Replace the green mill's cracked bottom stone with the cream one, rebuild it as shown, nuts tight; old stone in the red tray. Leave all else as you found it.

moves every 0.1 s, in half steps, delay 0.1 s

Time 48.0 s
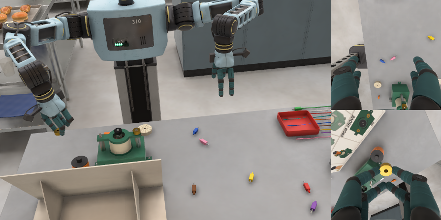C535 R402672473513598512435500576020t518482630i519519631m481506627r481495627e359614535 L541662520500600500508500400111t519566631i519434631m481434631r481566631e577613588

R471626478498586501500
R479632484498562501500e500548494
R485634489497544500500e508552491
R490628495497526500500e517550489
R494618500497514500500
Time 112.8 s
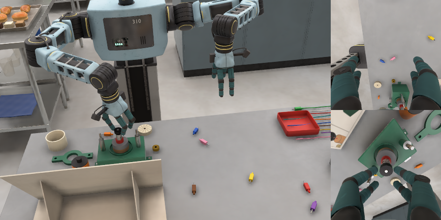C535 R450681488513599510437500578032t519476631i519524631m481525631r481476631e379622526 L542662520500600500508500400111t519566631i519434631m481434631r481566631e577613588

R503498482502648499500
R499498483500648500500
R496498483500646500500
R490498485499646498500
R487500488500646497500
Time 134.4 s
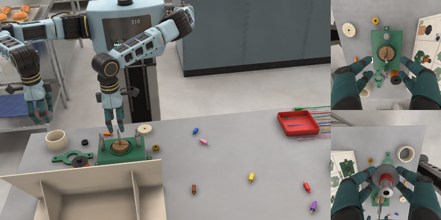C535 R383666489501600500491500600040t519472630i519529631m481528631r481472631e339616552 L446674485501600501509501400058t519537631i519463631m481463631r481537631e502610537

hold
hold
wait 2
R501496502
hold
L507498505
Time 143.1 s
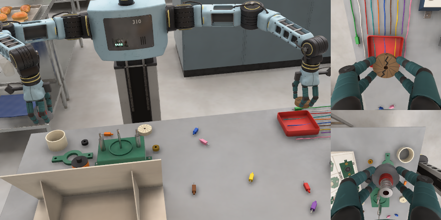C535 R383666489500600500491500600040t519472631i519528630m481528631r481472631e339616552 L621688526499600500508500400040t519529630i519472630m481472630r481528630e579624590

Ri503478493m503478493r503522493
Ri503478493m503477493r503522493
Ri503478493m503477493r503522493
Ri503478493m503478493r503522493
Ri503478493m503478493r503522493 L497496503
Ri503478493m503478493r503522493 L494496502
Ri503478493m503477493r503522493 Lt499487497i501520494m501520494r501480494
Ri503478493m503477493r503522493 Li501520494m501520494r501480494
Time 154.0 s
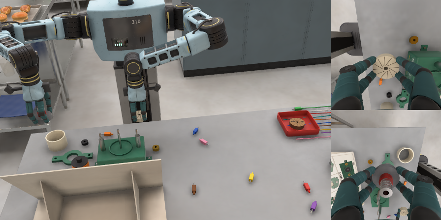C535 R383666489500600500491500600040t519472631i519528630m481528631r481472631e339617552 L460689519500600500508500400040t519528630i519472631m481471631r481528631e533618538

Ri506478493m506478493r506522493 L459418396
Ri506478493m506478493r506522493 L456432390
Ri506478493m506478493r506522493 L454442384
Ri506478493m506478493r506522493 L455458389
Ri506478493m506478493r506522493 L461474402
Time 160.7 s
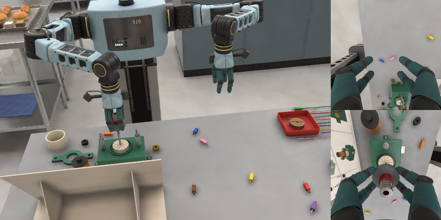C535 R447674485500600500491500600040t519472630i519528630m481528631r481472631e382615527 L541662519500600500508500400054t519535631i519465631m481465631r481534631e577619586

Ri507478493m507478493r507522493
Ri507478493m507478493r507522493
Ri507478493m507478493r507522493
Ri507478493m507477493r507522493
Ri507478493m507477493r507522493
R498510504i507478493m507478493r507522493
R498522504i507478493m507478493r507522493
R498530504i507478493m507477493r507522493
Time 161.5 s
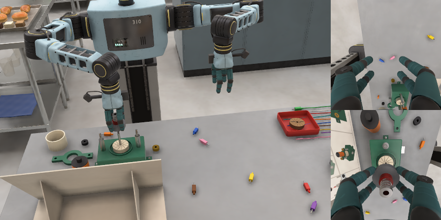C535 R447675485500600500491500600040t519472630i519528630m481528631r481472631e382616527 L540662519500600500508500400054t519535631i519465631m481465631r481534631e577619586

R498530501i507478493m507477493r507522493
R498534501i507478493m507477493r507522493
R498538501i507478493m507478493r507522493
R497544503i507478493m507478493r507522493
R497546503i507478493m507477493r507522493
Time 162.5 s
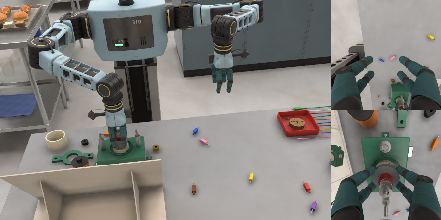C535 R447694485500600500491500600040t519472630i519528630m481528631r481472631e383624526 L540662519500600500508500400054t519535631i519465631m481465631r481534631e577619586

Ri507478493m507477493r507522493
Ri507478493m507477493r507522493
Ri507478493m507477493r507522493
R498500501i507478493m507478493r507522493
Rt499512497i505481494m505480494r505519494
Rt500505499i502492498m502492498r502508498
Rt500499500i500501500m500501500r500499500
Rt500497500i500503500m500503500r500497500
Rt500496500i500504500m500504500r500496500
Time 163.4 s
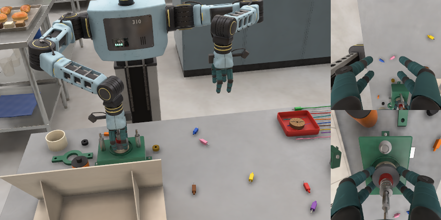C535 R447695485500600500491500600044t519470630i519530630m481530631r481470631e383625526 L540662519500600500508500400054t519535631i519465631m481465631r481534631e577619586

Rt500494500i500505500m500506500r500494500
Ri500505500m500506500r500494500
Rt500497501i500503501m500503501r500496501
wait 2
R497496503
R497480503
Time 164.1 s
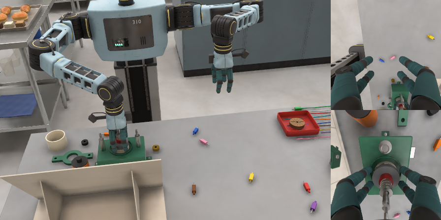C535 R447696485500600500491500600056t519464631i519536631m481536632r481463631e383625526 L540662519500600500508500400054t519535631i519465631m481465631r481534631e577619586

R497460503
R500436503
R498420504500498500500
R486412514500482500500
R466416531500458497500
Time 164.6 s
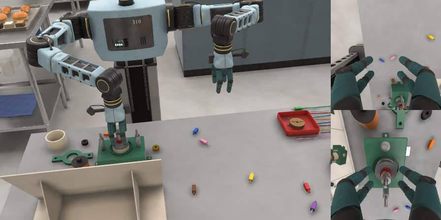C535 R447686485500600500491500600056t519464631i519536631m481536632r481463631e382621526 L540662519500600500508500400054t519535631i519465631m481465631r481534631e577619586

R439446555503424495500
R415484572505394490500e395498534
R398524584508374491500e387516543
R389548586511366491500
R390566583512368495500
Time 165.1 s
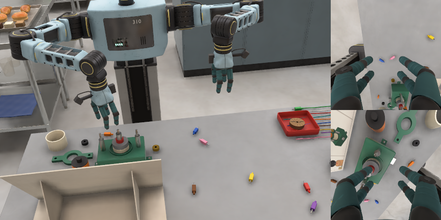C535 R434677496505600502438501578056t519464631i519536631m481536632r481463631e364618532 L540662519500600500508500400054t519535631i519465631m481465631r481534631e577619586

R392576576513370497500
R396584570513376500500
R403590564514384501500
R419586553511404501500
R439578539508428504500e478520521
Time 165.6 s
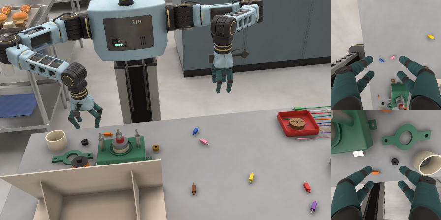C535 R412693513499599513400500494056t519464631i519536631m481536632r481463631e346626543 L540662519500600500508500400054t519535631i519465631m481465631r481534631e577619586

R463556524504456502500
R483532511501478502500
R494512505
hold
hold
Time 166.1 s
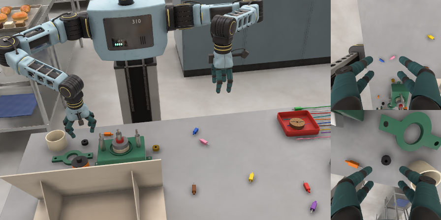C535 R403705518493599516408500461056t519464631i519536631m481536632r481463631e343629546 L540662519500600500508500400054t519535631i519465631m481465631r481534631e577619585

hold
L498498501
hold
R501500502
hold
hold
R500498500
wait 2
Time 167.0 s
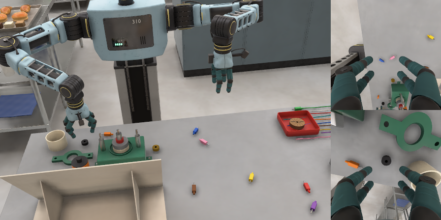C535 R404705518493599516408500461056t519464631i519536631m481536632r481463631e344629546 L540662519500600500508500400054t519535631i519465631m481465631r481534631e577618585

R498512501t500505500i500495500m500495500r500505500
R497528503
R497546503t500505500i500495500m500495500r500505500
R497554503t500505500i500495500m500495500r500505500
R500548503500500500500t500505499i500493499m500493499r500507499
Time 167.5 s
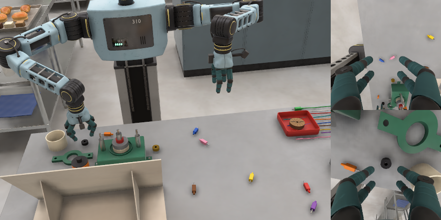C535 R403711518493598516408500461045t519470631i519531631m481531632r481469632e345632545 L540662519500600500508500400054t519535631i519465631m481465631r481534631e577618585

R500534503t500502500i500497500m500497500r500503500
R500518503i500499500m500499500r500501500
Rm500501500
hold
hold
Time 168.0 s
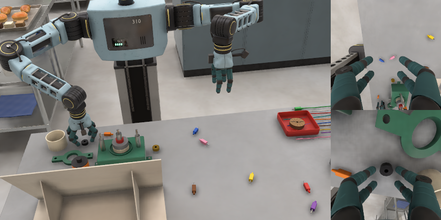C535 R403716518493598516408500461040t519472631i519528631m481528631r481472631e345633545 L540662519500600500508500400054t519535631i519465631m481465631r481534631e577618585

Rt500506500i500494500m500493500r500506500
Rt500512500i500488500m500487500r500512500
Rt500513500i500488500m500487500r500513500
Rt500504499i500495499m500495499r500506499
Rt500507497i500487496m500489496r500511496
Rt500513494i500478490m500482491r500518491
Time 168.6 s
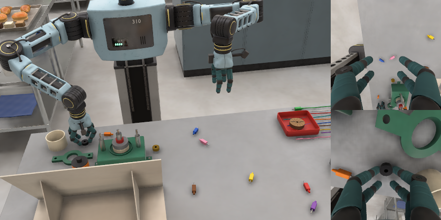C535 R403716518493598516408500461022t519481632i519520632m481516631r481483631e345633545 L540662519500600500508500400054t519535631i519465631m481465631r481534631e577618585

R498496501t500516493i500475488m500480490r500520490
R498484501t500517494i500474489m500485493
R500466500500498500500t500516494m500489495r500511495
R507434496500490500500
R517406489500476500500i500474488
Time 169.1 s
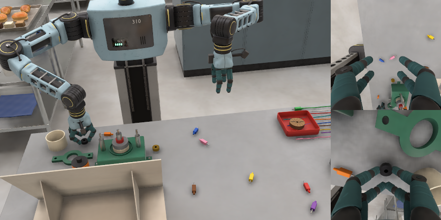C535 R403714518493598516408500461020t519483630i519519631m481505627r481494626e345633545 L540662519500600500508500400054t519535631i519465631m481465631r481534631e577618585

R532386473500452500500
R549384459500428500500e546452458 Le499500498
R564392443501404502500e567452446
R578402431501388502500e586454440
R589414422500376500500e595464443
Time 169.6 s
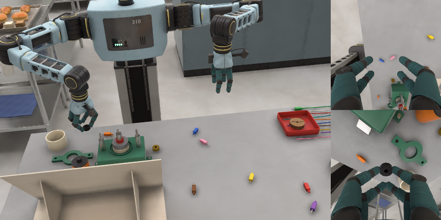C535 R410692511488599512430500429020t519483630i519519631m481505627r481494627e351624540 L540662519500600500508500400054t519535631i519465631m481465631r481534631e577618585

R598426417500368500500e603466449
R605438413499362498500
R609448412499362498500
R601462422497374500500
R585478436497396500500
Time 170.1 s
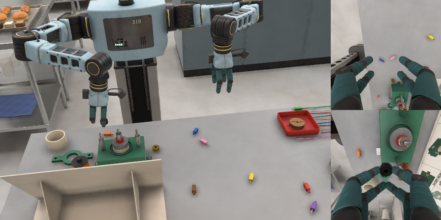C535 R432676492483599498521501402020t519483630i519519631m481505627r481494627e373617529 L540662519500600500508500400054t519535631i519465631m481465631r481534631e577618585

R554492459497432500500
R526500481497464497500
hold
hold
hold
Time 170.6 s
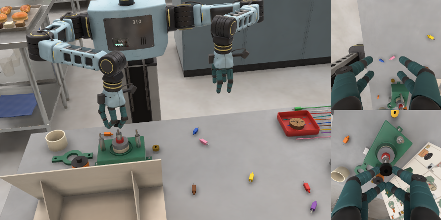C535 R443673482487599489565500424020t519483630i519519631m481505627r481494627e384617526 L540662519500600500508500400054t519535631i519465631m481465631r481534631e577618586

hold
hold
R498498501
R498506501
R496518501
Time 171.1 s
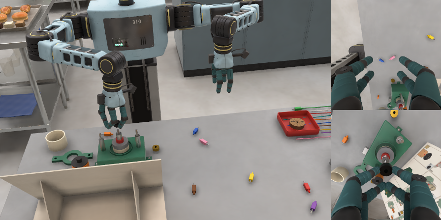C535 R444674482487599489565500424020t519483630i519519631m481505627r481494627e383617526 L540662519500600500508500400054t519535631i519465631m481465631r481534631e577618586

R496526501
R496528501
R498526501
R497526503
R497520503498516501500
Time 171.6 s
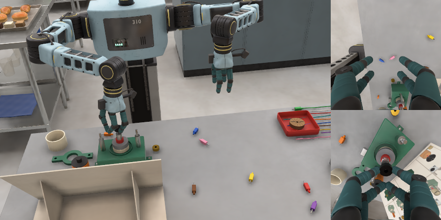C535 R443680482487599489565500424019t519482630i519518631m481505627r481494627e383620526 L540662519500600500508500400054t519535631i519465631m481465631r481534631e577618586

R495512507500544500500
R493502511500580500500
R493502516500612500500
R496502520500634500500
R500502521500646500500
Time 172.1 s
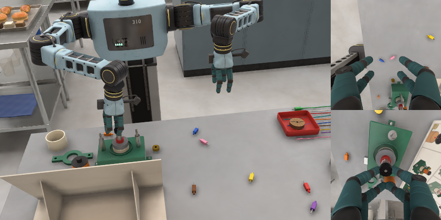C535 R442681484483599496521500402019t519482631i519518631m481505627r481494627e385621525 L540662519500600500508500400054t519535631i519465631m481465631r481534631e577618585

R504502523500648500500
R508502519500648500500e507504499
R513502518500648500500e504500499
R514502514500648500500e497502500
R518500511500648500500
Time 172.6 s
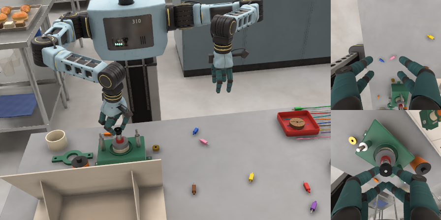C535 R444681489489599513422500437019t519482631i519518631m481505627r481494627e387622525 L540662519500600500508500400054t519535631i519465631m481465631r481534631e577618585

R521500506502648499500
R520502502502648499500
R519502497502648499500
R518502493502648499500
R517500489502648499500
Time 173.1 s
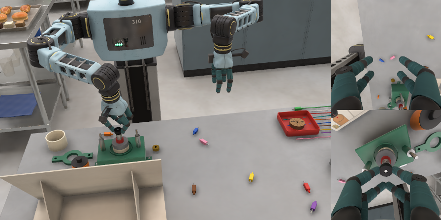C535 R449681489507599515409500542019t519482630i519518631m481505627r481494627e383623526 L540662519500600500508500400054t519535631i519465631m481465631r481534631e577618585

R513500484500648497500
R509502482499648498500e477484507
R504500480499648498500e485478504
R500500482500648497500
R494500481500648497500
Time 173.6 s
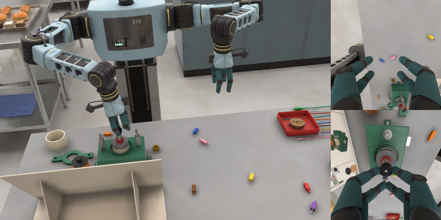C535 R451681485517599498508500600019t519482630i519518631m481505627r481494627e378619527 L540662519500600500508500400054t519535631i519465631m481465631r481534631e577618585

R490500482500648497500
R487502485500648500500
R484502487500648500500
R484502493500636500500
R483500496499618498500
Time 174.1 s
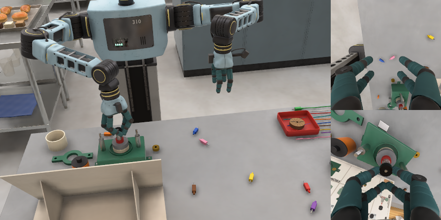C535 R449681481508599485588500547019t519482630i519518631m481505627r481494627e378615527 L540662519500600500508500400054t519535631i519465631m481465631r481534631e577618585

R489500499499586498500
R493502501500548500500
hold
hold
hold
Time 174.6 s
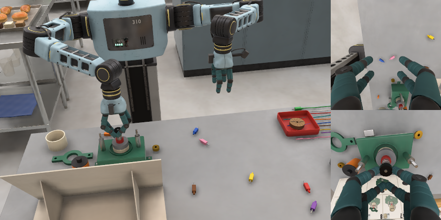C535 R447681481500599483600500501019t519482630i519518631m481505627r481494627e381613527 L540662519500600500508500400054t519535631i519465631m481465631r481534631e577618585

R498498501
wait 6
Rm500490495r500510495
Rt500515495
R498500501500498500500t500507498i500487496m500496498r500504498
R501502502500492500500t500500499i500501500m500502500r500498500
R504502502500464500500t500498500i500503500m500504500r500496500
R508502504499426498500t500496500i500504500m500506500r500494500
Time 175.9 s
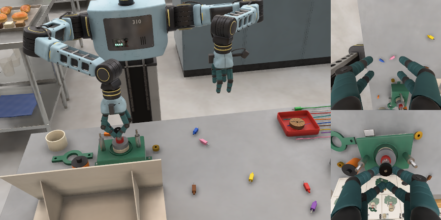C535 R447681481501599483600500504022t519480631i519519631m481507627r481492627e381613527 L540662519500600500508500400054t519535631i519465631m481465631r481534631e577618586

R512500505499390498500t500494500i500506500m500512502r500488502
R513500510500370500500t500494500i500504500m500513503r500487503
R513498515500358500500t500498500i500502500m500511503r500489503
R511498519500354500500t500501500m500508502r500493502
R507498520499354498500
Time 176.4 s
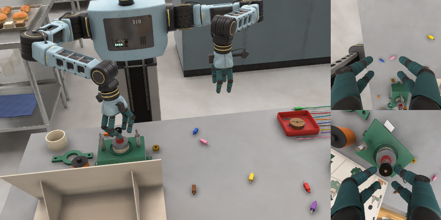C535 R450681482513599490561500579034t519474631i519525631m481521630r481478630e378617527 L540662519500600500508500400054t519535631i519465631m481465631r481534631e577618586

R503498521499354498500r500498501
R497498521499354498500
R493500522500352500500
R490498519500352500500
R487498519500352500500
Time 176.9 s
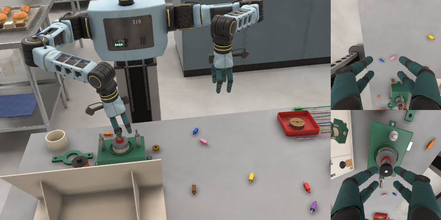C535 R450681487515599507457500590033t519475631i519525631m481525631r481476631e378622527 L540662519500600500508500400054t519535631i519465631m481465631r481534631e577618586

R483498514500352500500
R482500513500354500500e529502497
R480498507500354500500e533496496
R479498503500354500500e529496497
R477498498500352500500e526496496
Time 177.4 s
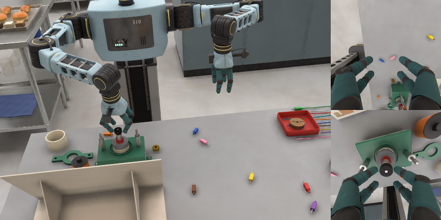C535 R447681489500599517400500502033t519475631i519525631m481525631r481475631e384623525 L540662519500600500508500400054t519535631i519465631m481465631r481534631e577618586

R479498494500352500500e516494500
R482500491500354500500
R485498489500354500500
R490498485500354500500
R493498482500354500500
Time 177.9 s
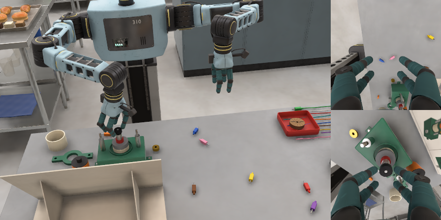C535 R443681487485599508454500411033t519475631i519525631m481525631r481475631e387622525 L540662519500600500508500400054t519535631i519465631m481465631r481534631e577618586

R496498483500358500500
R500498484500366500500
R501498489500396500500
R500498494500440500500
hold
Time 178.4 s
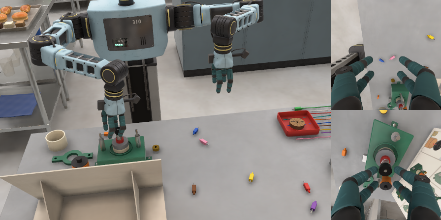C535 R443681483485599492546500411033t519475631i519525631m481525631r481475631e385621525 L540662519500600500508500400054t519535631i519465631m481465631r481534631e577618586

hold
hold
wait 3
R495500504
hold
hold
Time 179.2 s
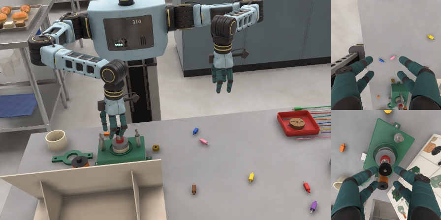C535 R443681483485599491551500414033t519475631i519525631m481525631r481475631e384621526 L540662519500600500508500400054t519535631i519465631m481465631r481534631e577618586

hold
R498498501500502500500t500506500i500493500m500494500r500507500
R497498503500504500500t500502500i500497499m500497500r500503499
R497500503500506500500t500508498i500487496m500487497r500513496
R497500503500508500500t500504500i500495500m500496500r500505500
R497500503500508500500t500499501i500501501m500497501
